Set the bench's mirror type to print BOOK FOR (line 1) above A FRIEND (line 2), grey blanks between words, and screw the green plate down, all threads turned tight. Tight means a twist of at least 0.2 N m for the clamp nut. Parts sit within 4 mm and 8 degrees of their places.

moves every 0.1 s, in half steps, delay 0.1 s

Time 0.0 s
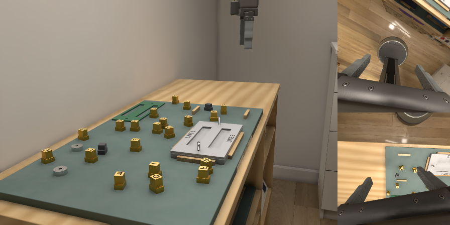C516 R555523499500600500489500401110e607431522 L591510384500600500511500599110e574410331

hold
B500500495
B500500486
B500500479
B500500483
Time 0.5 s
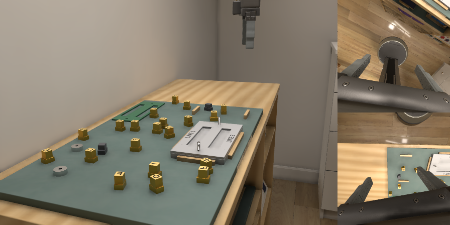C516 R557523501500600500486500401110e610431523 L591510386500600500514500599110e573410333

B503500493
B513500499
B527500501
B539500501
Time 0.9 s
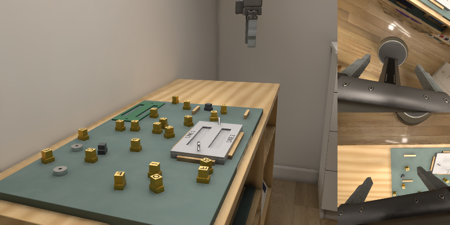C516 R558523505499600500484500401110e612431526 L588510389499600500516500599110e569410336

B549500500
B557500500
B560500500
B560500500
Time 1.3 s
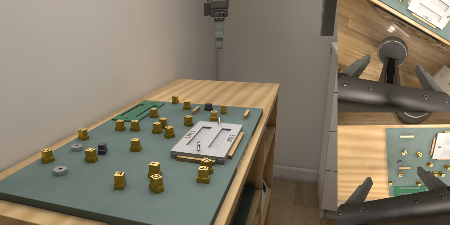C516 R534524508500600500484500401110e591431529 L565510393500600500516500599110e549410339

B555500499
B548500500
B538500500
B526500500
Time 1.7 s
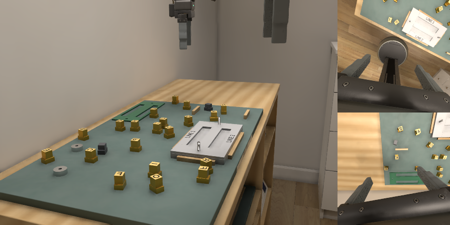C516 R511524512500600500484500401110e568431533 L541510396501600500516500599110e525410343

B512500499
B503500494
B500500484
B499500479
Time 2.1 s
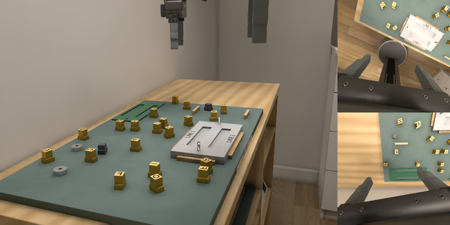C516 R509523515500600500482500402110e563431535 L537510398500600500518500598110e517410347

B499500485
hold
hold
hold
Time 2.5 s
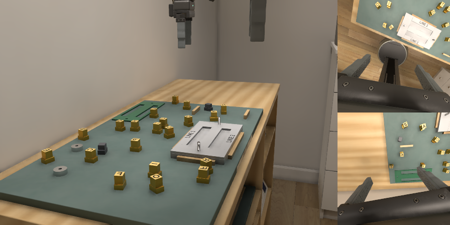C516 R512524518500600500479500402110e568431536 L537510401500600500521500598110e516410349

hold
hold
hold
hold
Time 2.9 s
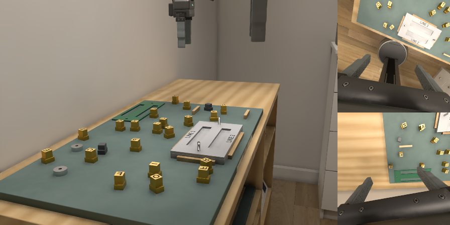C516 R513523518500600500479500402110e567431536 L537510400500600500521500598110e516410349

hold
hold
hold
R500506500e500506500 L500506500e500506500
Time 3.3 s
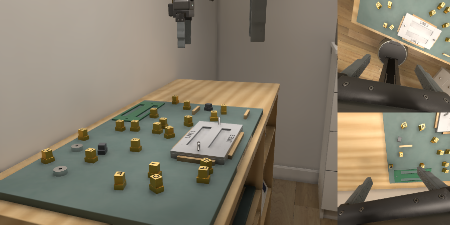C516 R512523518500600500479500402110e567431536 L537510400500600500521500598110e516410349

R500520500e500518500 L500518500e500518500
R500528500e500528500 L500528500e500528500
R500526500e502528499 L500526500e502528499
R500512500 L500514500
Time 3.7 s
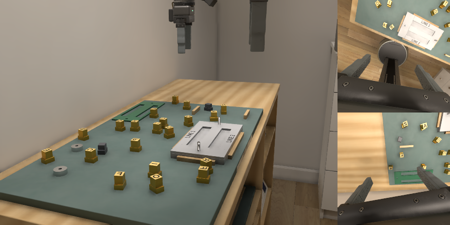C516 R512528518500600500479500402110e567435536 L537515400500600500521500598110e516414349

hold
hold
hold
hold
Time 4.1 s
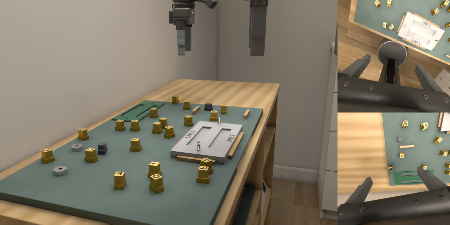C516 R513529518500600500479500402110e567436536 L537515400500600500521500598110e516415349

hold
R501500502
R502496506
R506492513501500502500
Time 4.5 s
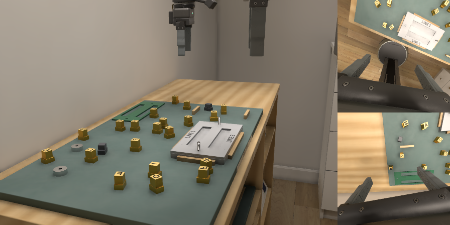C516 R513528518500600500479500402110e568436537 L537516400500600500521500598110e516415349

R509490520
R512486528502500504500
R517482534e537490515
R522482541500500504500e543488514
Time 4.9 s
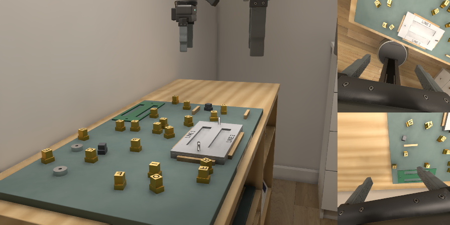C516 R515526524498600501479500402110e573435539 L537516401500600500521500598110e516416349

R525480544501500506500e549490518
R531480546501500506500e553494521
R534480548501500506500e557496521
R537484550499498507500e563500521
